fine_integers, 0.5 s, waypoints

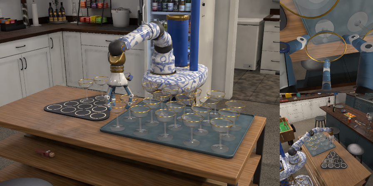R 717 77 112, 13 3 -99, 64 76 11, 76, tips 0 -46 146, 39 23 146, -40 24 146. Base. Camera 1925 849 633, -84 -45 -31, -47 88 -2
71719,7733,11212,10354,28449,1143,7606,0,-4649,14612,3909,2259,14615,-3988,2383,14633,0,0,0

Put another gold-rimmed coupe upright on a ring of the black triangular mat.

71616,7479,13446,10353,28445,1144,5987,0,-3613,14434,2809,1659,14415,-2622,1557,14370,9,0,0
